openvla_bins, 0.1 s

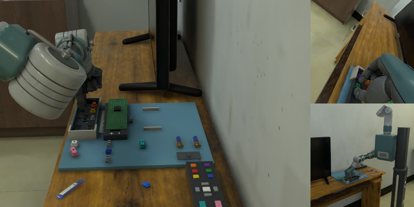R -195 -3 1226, 2 90 44, 3 -44 90, 4, tips 15 33 124, 16 60 125, 6 44 68, -10 41 61, -22 41 55. Base. Camera 516, -1 -92 -39

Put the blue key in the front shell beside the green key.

128 124 126 128 128 128 15 128 128 128 128 128 128 128 128 128 128 128 128 128 128 128 128 128 128
